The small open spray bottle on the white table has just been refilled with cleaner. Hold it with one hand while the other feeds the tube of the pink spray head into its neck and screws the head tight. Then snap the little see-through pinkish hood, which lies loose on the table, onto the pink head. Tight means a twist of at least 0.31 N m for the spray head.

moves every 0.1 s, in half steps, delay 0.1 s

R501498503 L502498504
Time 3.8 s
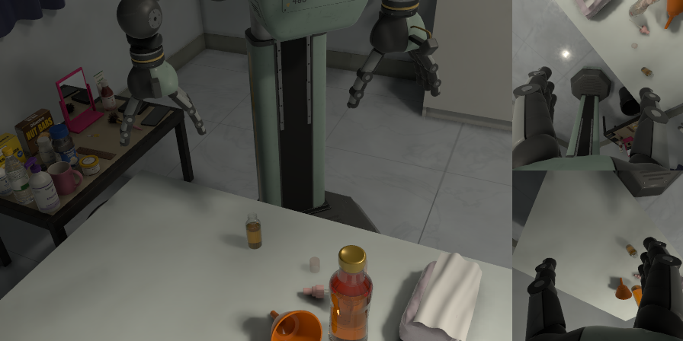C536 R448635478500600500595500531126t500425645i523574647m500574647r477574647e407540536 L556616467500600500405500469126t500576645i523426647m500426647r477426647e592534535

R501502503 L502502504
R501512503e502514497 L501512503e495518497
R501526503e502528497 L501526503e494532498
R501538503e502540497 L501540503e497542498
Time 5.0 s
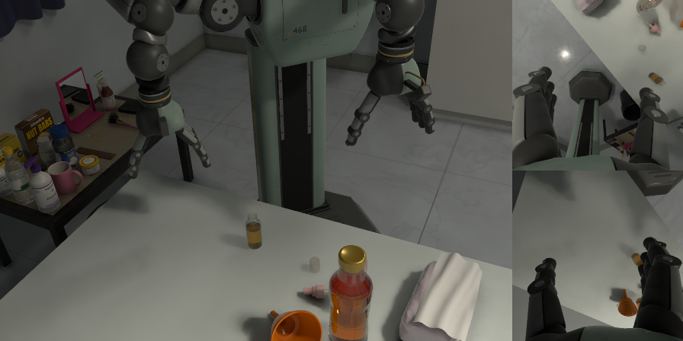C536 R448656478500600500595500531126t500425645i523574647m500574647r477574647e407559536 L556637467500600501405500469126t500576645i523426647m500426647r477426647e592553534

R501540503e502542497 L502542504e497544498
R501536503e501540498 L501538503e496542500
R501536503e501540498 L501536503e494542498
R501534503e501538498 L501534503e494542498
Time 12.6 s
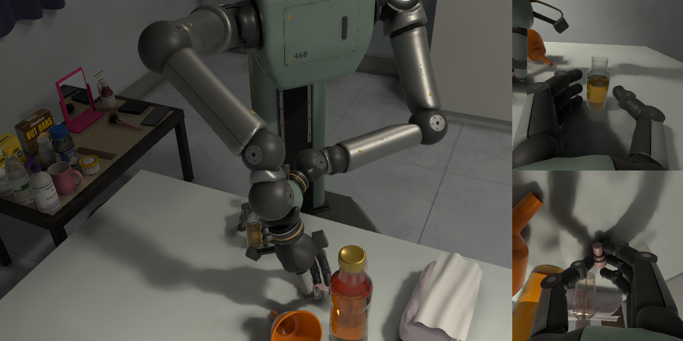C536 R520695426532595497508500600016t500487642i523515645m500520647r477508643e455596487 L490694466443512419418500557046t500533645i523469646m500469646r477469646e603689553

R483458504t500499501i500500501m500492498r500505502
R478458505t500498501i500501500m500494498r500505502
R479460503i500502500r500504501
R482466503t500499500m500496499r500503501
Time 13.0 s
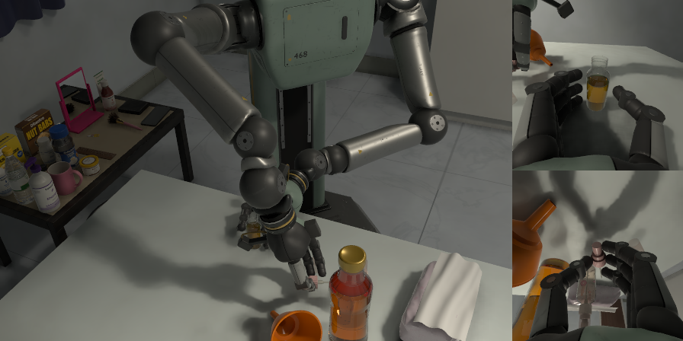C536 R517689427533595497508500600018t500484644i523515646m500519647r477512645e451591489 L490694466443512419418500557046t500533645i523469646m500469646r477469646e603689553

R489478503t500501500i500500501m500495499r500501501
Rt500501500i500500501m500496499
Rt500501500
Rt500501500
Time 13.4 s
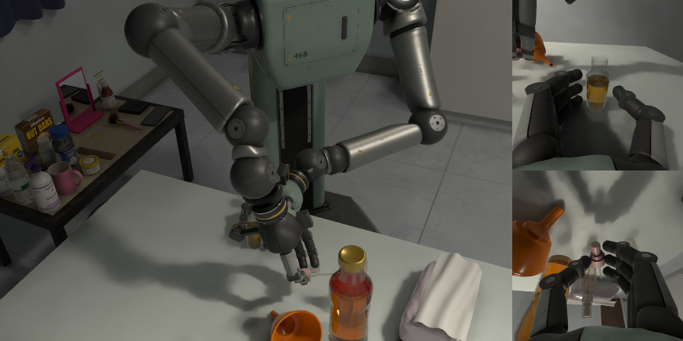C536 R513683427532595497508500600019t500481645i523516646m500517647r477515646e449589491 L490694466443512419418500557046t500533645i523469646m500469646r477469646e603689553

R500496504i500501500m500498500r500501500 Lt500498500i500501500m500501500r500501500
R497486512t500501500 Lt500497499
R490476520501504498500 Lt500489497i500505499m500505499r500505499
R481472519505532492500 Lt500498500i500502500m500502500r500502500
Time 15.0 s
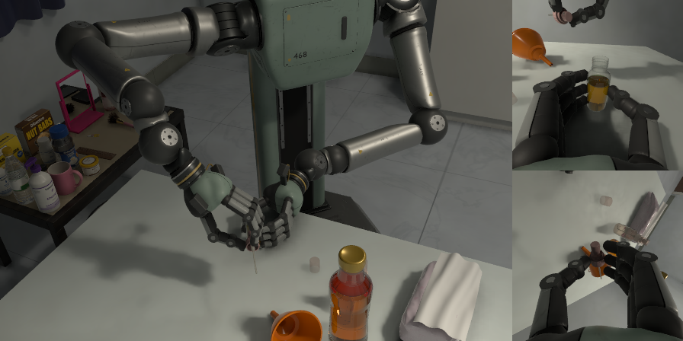C536 R488667435561574473577436497019t500480645i523517647m500517647r477515646e403606520 L490694466443512419418500557026t500522644i523478646m500478646r477478646e603689553

R474470541540558459500
R480470544542556456500
R486470545542552456500
R492470547543548454500
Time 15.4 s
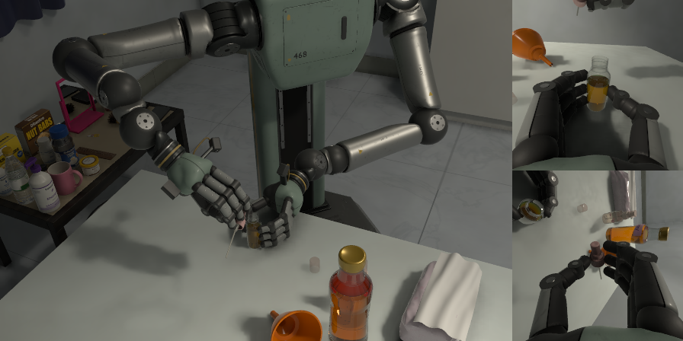C536 R482660443569563465542425449019t500480645i523517647m500517647r477515646e394621535 L490694466443512419418500557026t500522644i523478646m500478646r477478646e603689553

R498474548547548452500e488566561
R505476548547544452500e493562560
R510478551548542450500e499568558
R515482547546540449500e505568555
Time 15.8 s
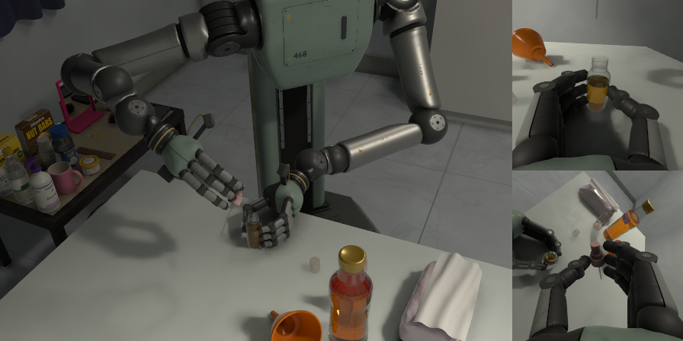C536 R481654453575550458493443418019t500480645i523517647m500517647r477515646e391637548 L490694465443512419418500557026t500522644i523478646m500478646r477478646e603689553

R518488547548538445500e511566554
R516494543550534444500
R513504536547528447500
R510516525530518467500
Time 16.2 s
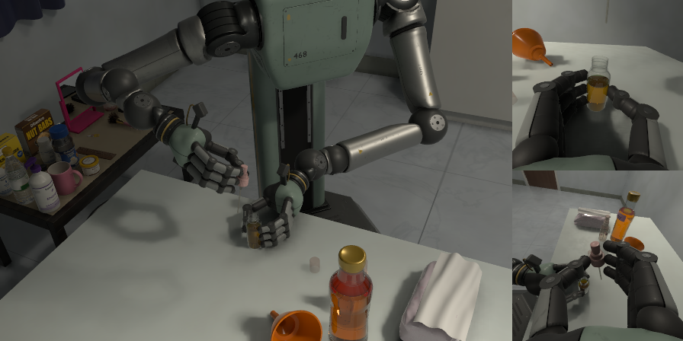C536 R484652462580536452453485413019t500480645i523517647m500517647r477515646e393652561 L490694466443512419418500557026t500522644i523478646m500478646r477478646e603689553

R507524516
R505516508
hold
hold
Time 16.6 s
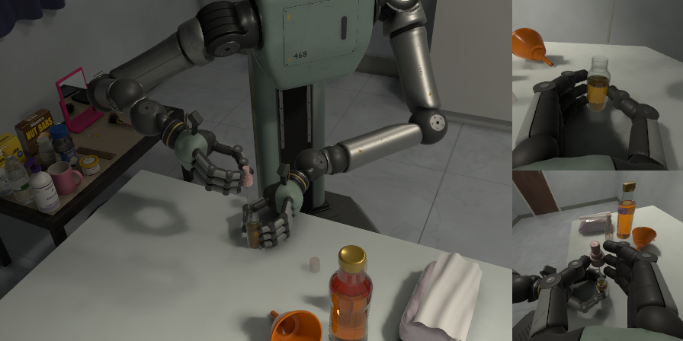C536 R486656466581531450446504416019t500480645i523517647m500517647r477515646e396659566 L490694466443512419418500557026t500522644i523478646m500478646r477478646e603689553

hold
R504508500498500499500
R510516499
R509520501
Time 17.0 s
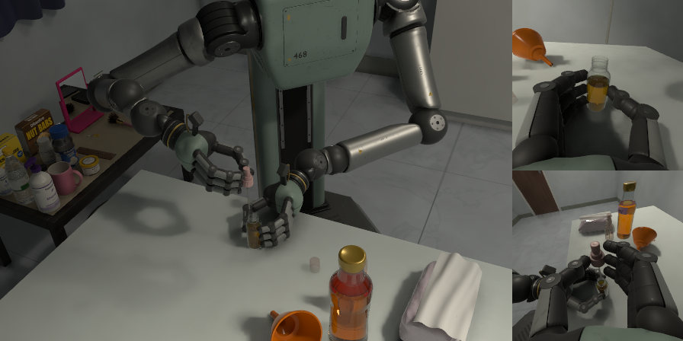C536 R486657466581531450446504416019t500480645i523517647m500517647r477515646e396659567 L490694466443512419418500557026t500522644i523478646m500478646r477478646e603689553

R503522502
R501528503
R501532503e503504511
R501536503e503504511
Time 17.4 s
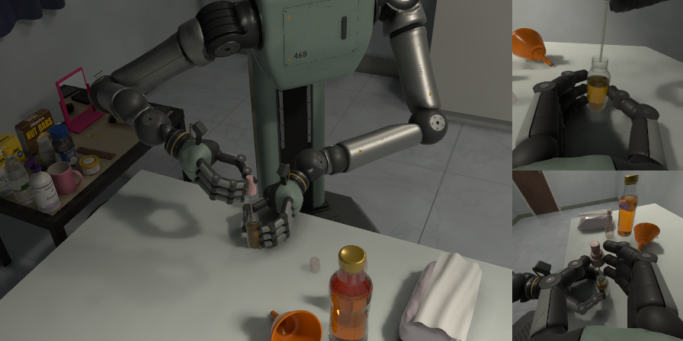C536 R487661465581530450446504416019t500480645i523517647m500517647r477515646e397661568 L490694466443512419418500557026t500522644i523478646m500478646r477478646e603689553

R501538503e504506509
R501536503e504508509
R502534504e505508508
R501526503e504506505
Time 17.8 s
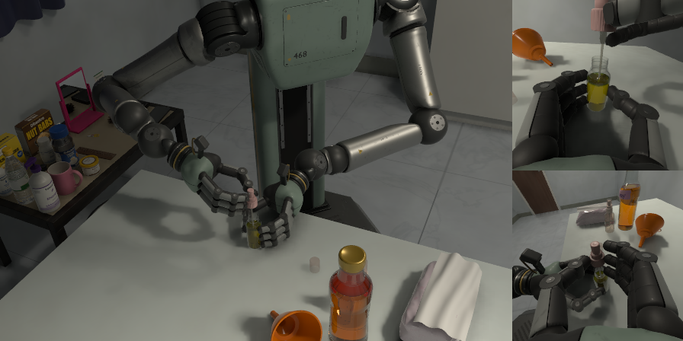C536 R487670465581530450446504416019t500480645i523517647m500517647r477515646e397662570 L490694466443512419418500557026t500522644i523478646m500478646r477478646e603689553

R501516503e501504506
R501508503
hold
hold
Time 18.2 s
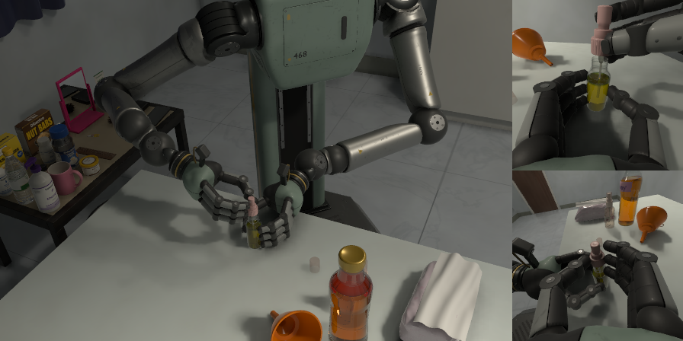C536 R487675465581530450446504416019t500480645i523517647m500517647r477515646e398663571 L490694466443512419418500557026t500522644i523478646m500478646r477478646e603689553

R503500502498500496500
R503502502496500495500
R503502502498500496500
R502502501
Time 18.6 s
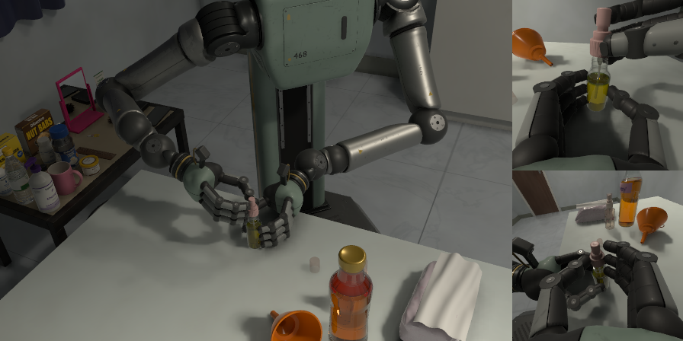C536 R487675465582527449446504416019t500480645i523517647m500517647r477515646e399664572 L490694466443512419418500557026t500522644i523478646m500478646r477478646e603689553

R502504501
R501504503t500501500m500499500
R501504503t500501500
R501504503t500499500m500501500
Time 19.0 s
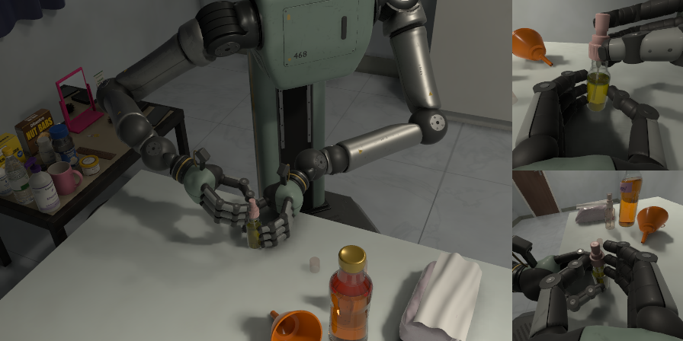C536 R487676465582527449446505416019t500480645i523517647m500517647r477515646e399665572 L490694466443512419418500557026t500522644i523478646m500478646r477478646e603689553

Ri500501500r500501500
Rt500498500i500502500m500501500r500502500
Rt500498500m500502500
Rt500497500i500504500m500504500r500505500
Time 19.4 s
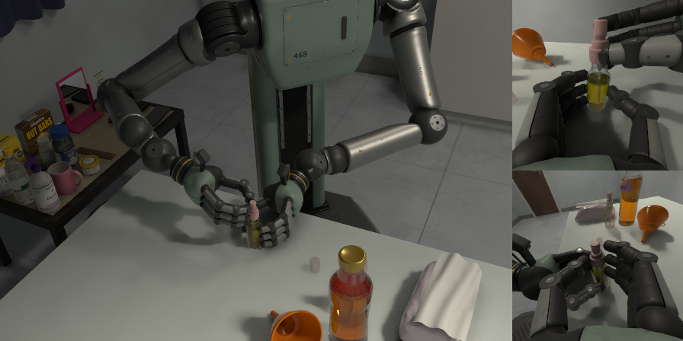C536 R487677465582527449446504416021t500479645i523518647m500518647r477516646e399665572 L490694466443512419418500557026t500522644i523478646m500478646r477478646e603689553

Rt500494500i500507500m500507500r500508500
Ri500506500m500506499
Rm500504499
hold
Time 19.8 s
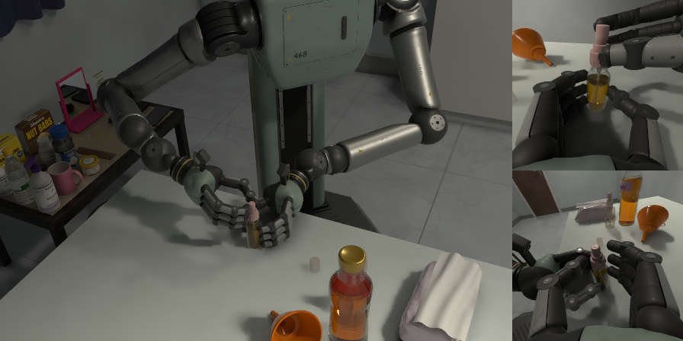C536 R487677465582527449446505416031t500475645i523523647m500524647r477523646e399665572 L490694466443512419418500557026t500522644i523478646m500478646r477478646e603689553

hold
R502494501496498507500i500501500r500501500
R503478499473486535500t500498499i500502500m500502500r500502500
R506462499449470567500
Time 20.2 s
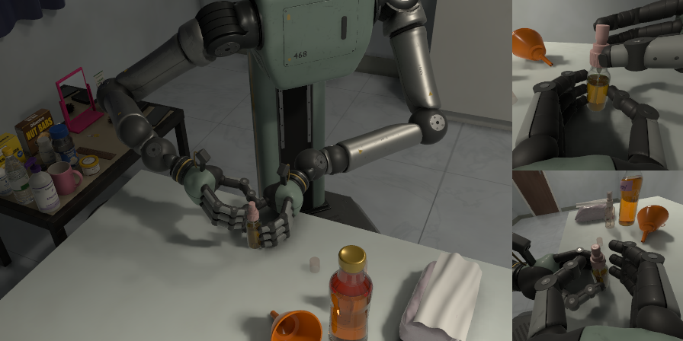C536 R487677465582528449447503415035t500473645i523525647m500526646r477525646e399664572 L490694466443512419418500557026t500522644i523478646m500478646r477478646e603689553

R507456500439458582500m500501500r500502500
R508456498441452583500t500499500
R508458498444446578500
R508456498448438576500
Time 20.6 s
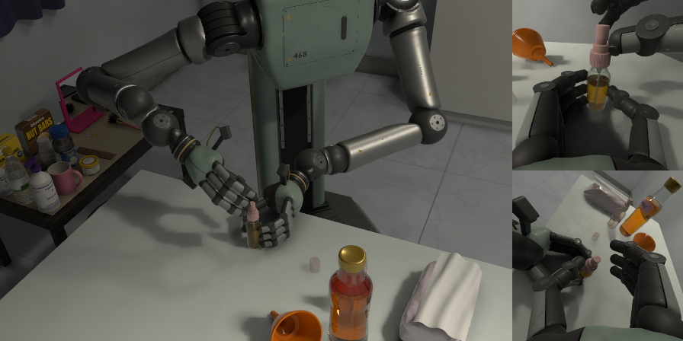C536 R488669465573551455486446417038t500471645i523527647m500527647r477527647e392647557 L490694465443512419418500557026t500522644i523478646m500478646r477478646e603689553

R510458499450430575500
R510464499457428572500
R509470496459422569500
R510482499466418566500
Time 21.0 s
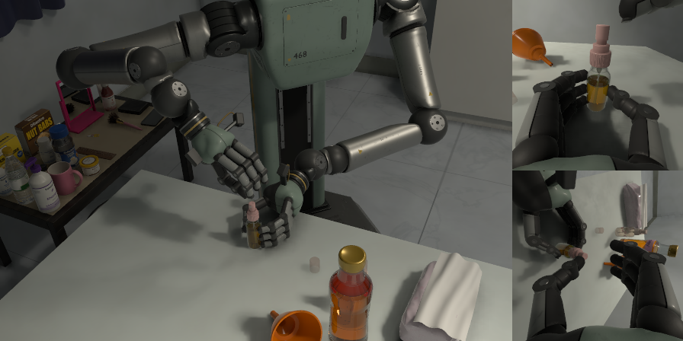C536 R489662464558573464557432454038t500471645i523527647m500527647r477527647e393624538 L490694465443512419418500557026t500522644i523478646m500478646r477478646e603689553

R507490500470412564500e546396430
R507494500475410558500e555410435
R507496500481402557500
R507496500486400553500e576400446
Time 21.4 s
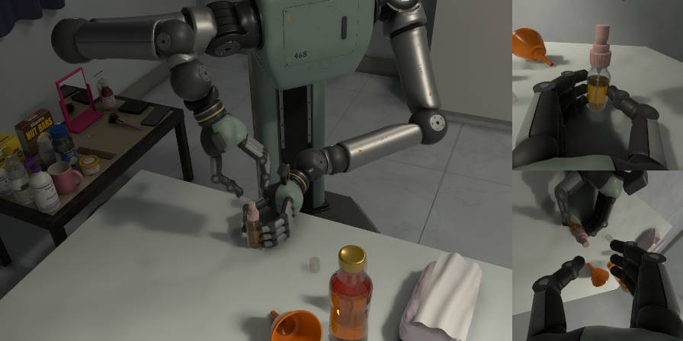C536 R490660464538589477592465517038t500471645i523527647m500527646r477527647e402602523 L490694466443512419418500557026t500522644i523478646m500478646r477478646e603689553

R507496500492398547500e584392461
R504496500498398544500
R503496499503396540500 L501498503
R504498500508394536500
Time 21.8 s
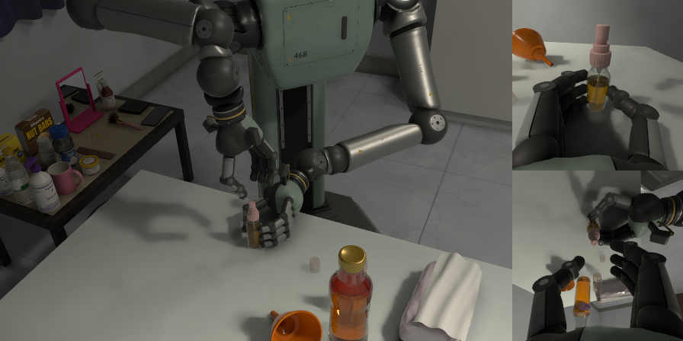C536 R490659464515599492559498580038t500471645i523527647m500527647r477527647e420580513 L490694466443512419418500557026t500522644i523478646m500478646r477478646e603689553

R504498500505394522500
R503498502500394507500
R498498503498394499500
R498498503498392499500e505494503
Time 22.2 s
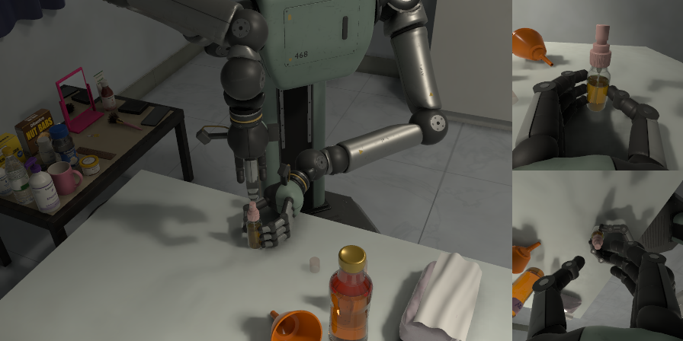C536 R491659463500600500485500599038t500471645i523527647m500527647r477527647e434570510 L490694465443512419418500557026t500522644i523478646m500478646r477478646e603689553

R502498501500392500500e504500498
R502500501500392500500
R502508501498394499500
R502514504498396499500e507496500
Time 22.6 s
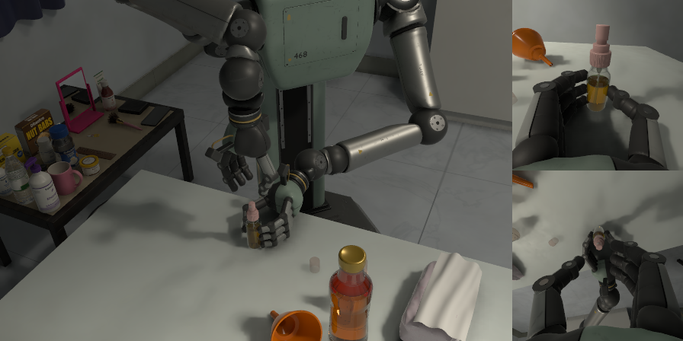C536 R490660463500600501418500558038t500471645i523527647m500527647r477527647e435568511 L490694465443512419418500557026t500522644i523478646m500478646r477478646e603689553

R501518503497394501500e502510489
R501522503497394501500e499516487
R501522503500394500500e504508490
R502522501500394500500e509500494
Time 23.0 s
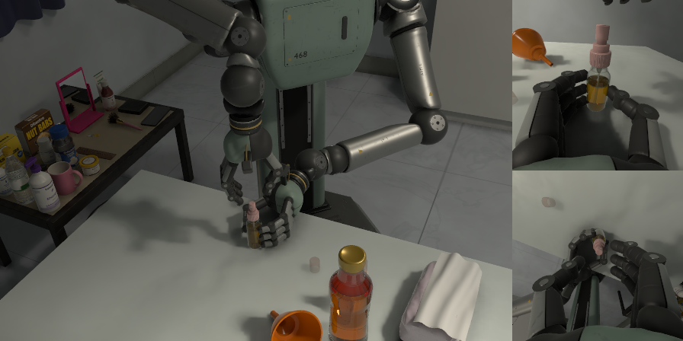C536 R490664463500600500402500482038t500471645i523527647m500527647r477527647e435569510 L490694465443512419418500557026t500522644i523478646m500478646r477478646e603689553

R502526501498394499500e511498493
R501528503498404499500e513498494
R501518503500438500500e508500495
hold
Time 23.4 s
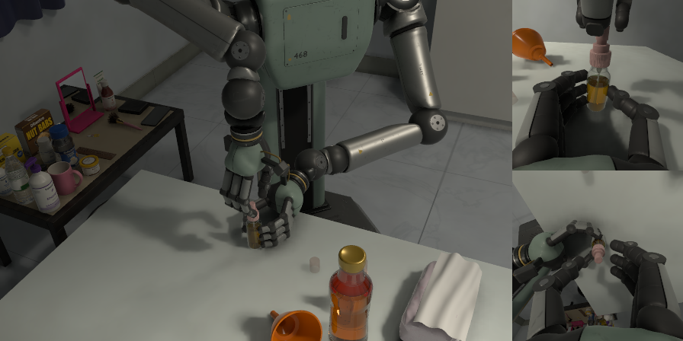C536 R491670463500600500442500418038t500471645i523527647m500527647r477527647e437569509 L490694466443512419418500557026t500522644i523478646m500478646r477478646e603689553

hold
hold
R498510503500494500500
R497524505500486500500t500507498i500496499m500497499r500496499
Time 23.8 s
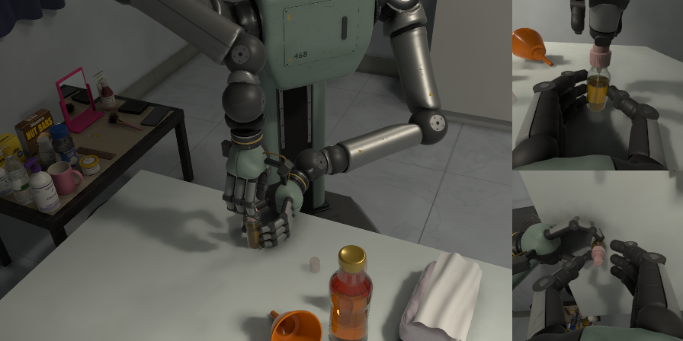C536 R491671463500600500450500413038t500471645i523527647m500527647r477527647e438569509 L490694466443512419418500557026t500522644i523478646m500478646r477478646e603689553

R498530503500484500500t500501500i500498500m500499500r500499500
R498526503499486502500t500505499i500497499m500498499r500498499
R501516503497490501500t500513497i500493499m500493499r500493499
Rt500501500i500499500m500500501r500500501
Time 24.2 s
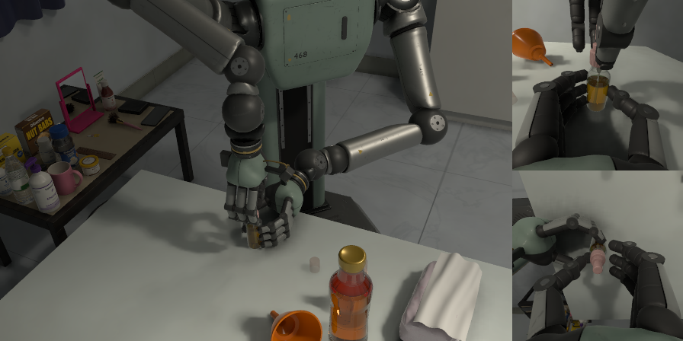C536 R490677464500600500460500408034t500474644i523525646m500526646r477525646e438571507 L490694465443512419418500557026t500522644i523478646m500478646r477478646e603689553

R501498503500500500500t500507498i500496499m500496499r500496499
Rt500496502i500501501m500501501r500501501
Ri500497501m500497501r500496501
Ri500497501m500497501r500497501
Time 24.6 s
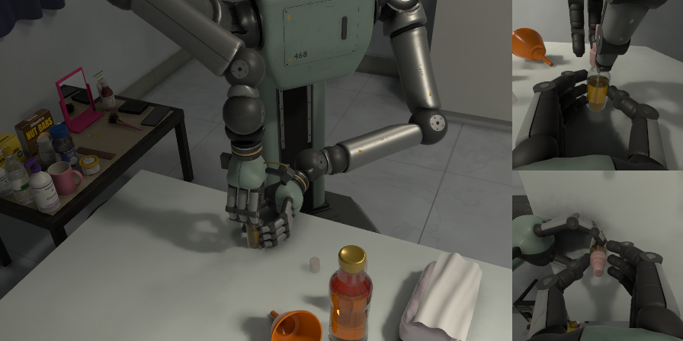C536 R490677464500600500461500408025t500480643i523521646m500522646r477522646e438571507 L490694466443512419418500557026t500522644i523478646m500478646r477478646e603689553

Ri500496500m500496500r500495500
Rt500503499i500499499m500498499r500498499
Rt500513496i500494498m500494498r500494498
Rt500523491i500489496m500489496r500489496
